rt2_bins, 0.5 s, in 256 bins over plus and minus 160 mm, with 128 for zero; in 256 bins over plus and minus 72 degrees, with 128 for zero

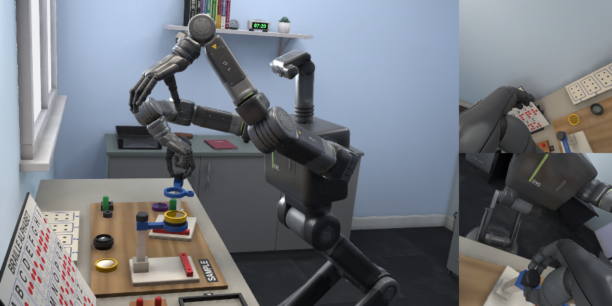R 435 -75 181, 0 0 -100, -89 45 0, 25, tips 14 26 125, 24 66 126, 7 65 126, -10 40 66, -21 39 59. L 595 179 443, 0 0 -100, -100 0 0, 96, tips 15 12 123, 21 -106 124, 4 -106 125, -13 -107 122, -28 -104 102. Base. Camera 973 1408 669, -42 -87 -25, -91 41 7

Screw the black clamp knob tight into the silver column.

0 128 127 128 128 128 36 234 130 140 125 127 126 127 127 126 126 128 128 125 128 129 125 128 127 128 128 128 128 0 128 128 128 128 128 128 128 128 128 128 128 128 128 128 128 128 128 128
